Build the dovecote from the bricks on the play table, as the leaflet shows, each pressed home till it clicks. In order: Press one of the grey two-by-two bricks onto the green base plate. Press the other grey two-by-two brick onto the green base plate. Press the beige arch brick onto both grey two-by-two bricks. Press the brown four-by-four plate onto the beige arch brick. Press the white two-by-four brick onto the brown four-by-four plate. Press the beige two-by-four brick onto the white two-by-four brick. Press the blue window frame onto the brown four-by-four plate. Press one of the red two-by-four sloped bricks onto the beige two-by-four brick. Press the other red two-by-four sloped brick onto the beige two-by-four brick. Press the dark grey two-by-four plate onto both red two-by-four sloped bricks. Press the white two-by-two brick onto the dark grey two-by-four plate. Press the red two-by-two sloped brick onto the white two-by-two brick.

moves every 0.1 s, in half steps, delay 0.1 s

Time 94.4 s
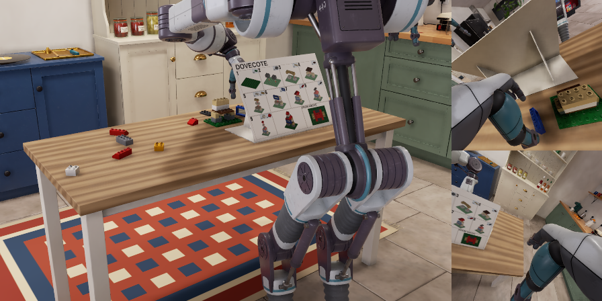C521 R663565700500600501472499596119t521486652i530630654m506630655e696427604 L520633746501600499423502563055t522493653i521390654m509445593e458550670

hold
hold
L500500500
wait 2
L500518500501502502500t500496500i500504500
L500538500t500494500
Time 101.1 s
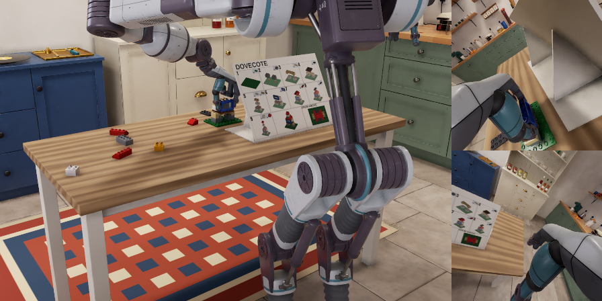C521 R663565700500600501472499596119t521486652i530630654m506630655e696427604 L502634719501600500420501440037t522481653i522404654m509444579e412540623

L498518501501500502500
L498520501
L500518500
L498516501
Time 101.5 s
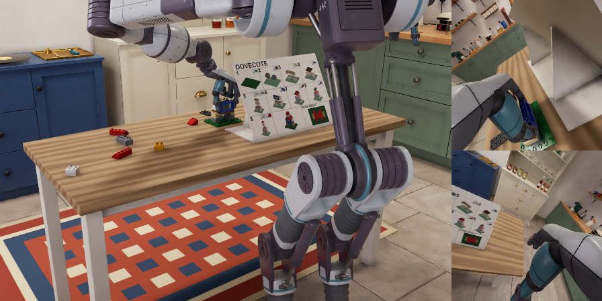C521 R663565700500600501472499596119t521486652i530630654m506630655e696427604 L502635719501600500420501440037t522481653i522404654m509444579e412540624

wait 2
L498512501t501483498i502516498
L498508501t499500500i500501500
L498504501t500501500i500499500
L498500501
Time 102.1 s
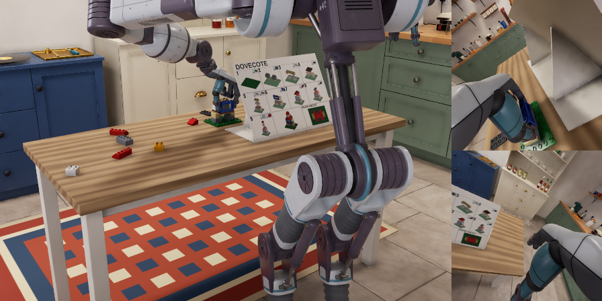C521 R663565700500600501472499596119t521486652i530630654m506630655e696427604 L502635719501600500420501440040t522483653i522402654m509444579e412540624

Lt501500500
L500494500t500501500i500499500
L500476500t500505500i500496500m500500501e495482498
L500452500t499508500i500491500m500501506e492474495
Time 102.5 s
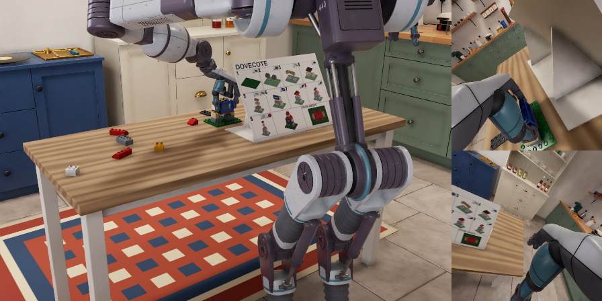C521 R663565700500600501472499596119t521486652i530630654m506630655e696427604 L502634719501600500420501440043t523485653i522400654m509444579e412539623

L496420500500498500500t499510500i500490500m500500507e486460486
L487402494499492498500m500500507e481456473
L456422485499474498500m500500507e471460447
L425468471500454500500t500501500m500501506e463476420
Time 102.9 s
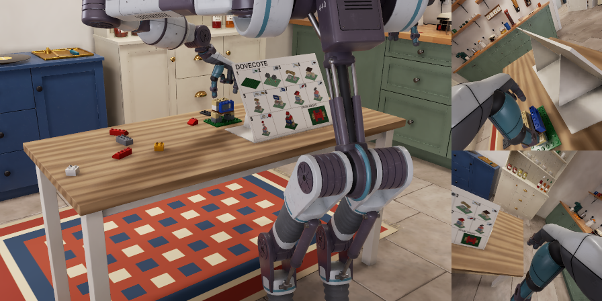C521 R663565700500600501472499596119t521486652i530630654m506630655e696427604 L499617718501600501424501435056t522494653i522390654m509445588e408531618

L403502464500440500500m500501505e462490403
L400510463500438500500
L400514463500438500500
L402514462500438500500
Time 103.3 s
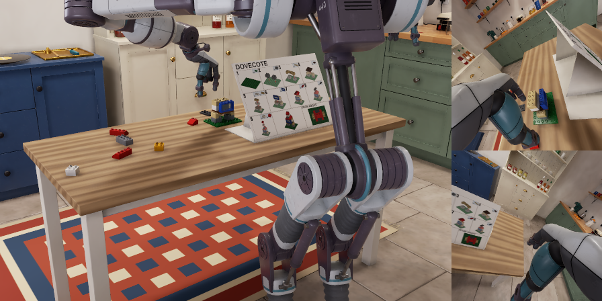C521 R662565700500600501472499596119t521486652i530630654m506630655e696427604 L477618710501600501463501407056t522495653i522390654m509446593e402531599

L403514464501438502500
L403514464499440503500
L401514465501438502500e491498437
L400514463501438502500
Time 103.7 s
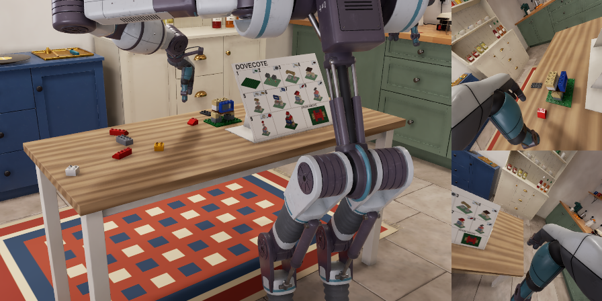C521 R663565700500600501472499596119t521486652i530630654m506630655e696427604 L460621704501600501499501400056t522495653i522390654m509446593e399532583

L402514462501438502500
L402514462498438501500
L403514464498438501500
L403514464499438503500
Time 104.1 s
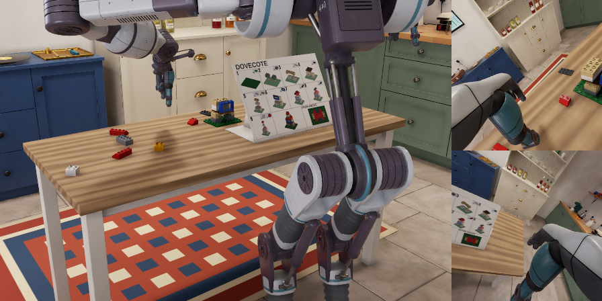C521 R663565700500600501472499596119t521486652i530630654m506630655e696427604 L440623696501600501542501409056t522495653i522390654m509446593e399532573

L403516464499440503500e499494481
L401516465499438503500
L401514465499438503500
L405514463498438501500
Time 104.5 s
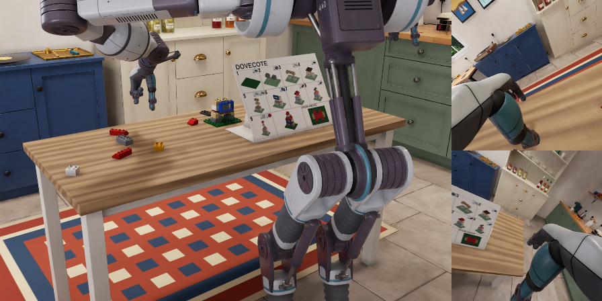C521 R663565700500600501472499596119t521486652i530630654m506630655e696427604 L418626688500600502579501439056t522495653i522390654m509446593e398531569

L408514464498442501500
L417520467498448501500
L438536476497460503500
L460552485496474501500
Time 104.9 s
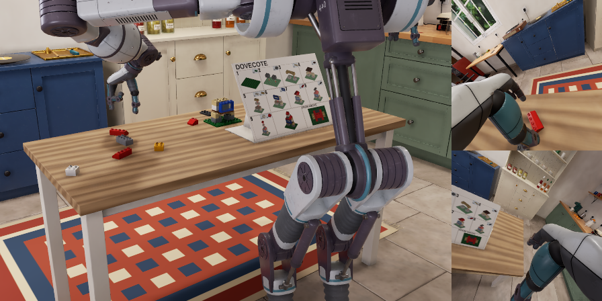C521 R663565700500600501472499596119t521486652i530630654m506630655e696427604 L403629682499600501594501466056t522494653i522390654m509446593e399532568

L483552494498488501500e502510527
L493540498e501506521
L500520500e502506510
hold
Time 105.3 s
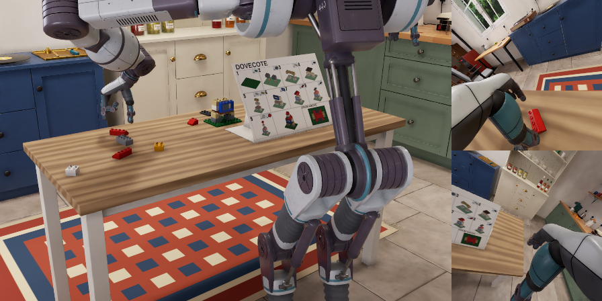C521 R663565700500600501472499596119t521486652i530630654m506630655e696427604 L401638682499600500596501471056t522494653i522390654m509446593e399534572

hold
hold
hold
hold
hold
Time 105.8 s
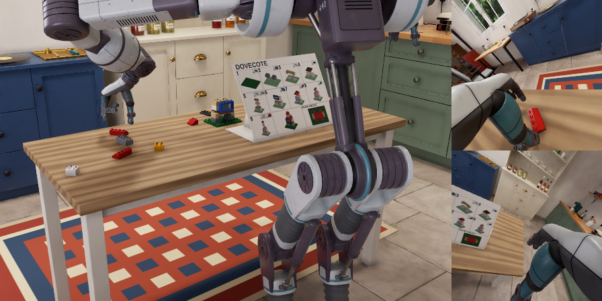C521 R663565700500600501472499596119t521486652i530630654m506630655e696427604 L401638681499600500596501471056t522494653i522390654m509446593e399534572

L500500500
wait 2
L500514500t500497500i500504500
L500528500500504500500t500496500i500505500
L500540500t500496500
L500542500i500503500
